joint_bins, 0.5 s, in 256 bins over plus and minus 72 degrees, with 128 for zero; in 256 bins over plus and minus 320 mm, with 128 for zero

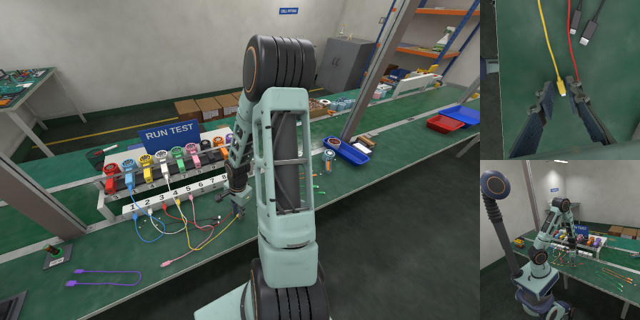R joints 22 33 11 131 -21 18 75, 379 -71 29, 0 0 -100, 92 39 0, 24. Torso joints 324. Base. Camera -4 100 717, 67 -32 -67, -43 -90 0

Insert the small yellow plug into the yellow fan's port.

127 130 127 128 128 127 129 44 128 128 128 128
